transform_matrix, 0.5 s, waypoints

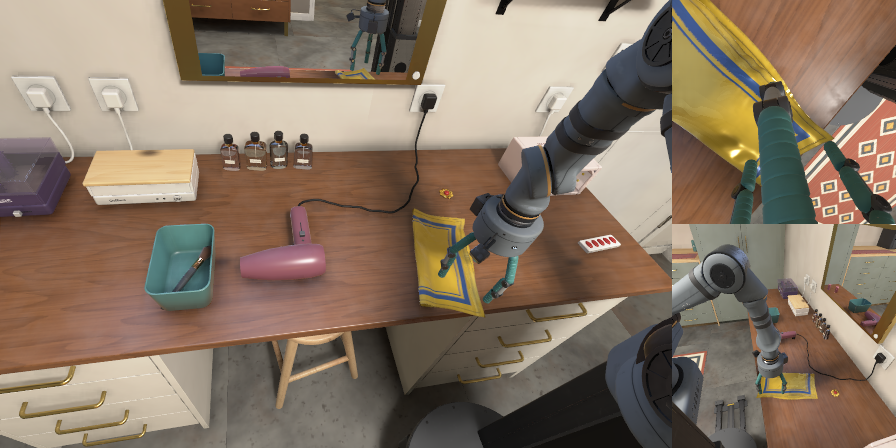R 132 -337 45, 0 -1 -100, -97 23 0, 100. Base. Camera 552 8 645, -20 -64 -74, -98 18 11
matrix: -0.234 -0.972 -0.002 0.132 -0.972 0.234 -0.014 -0.337 0.014 -0.001 -1.000 0.045; gripper: 0.100
base: 0.000 0.000 0.000

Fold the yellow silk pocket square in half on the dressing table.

matrix: -0.302 -0.953 -0.003 0.106 -0.953 0.302 -0.014 -0.452 0.014 -0.001 -1.000 0.053
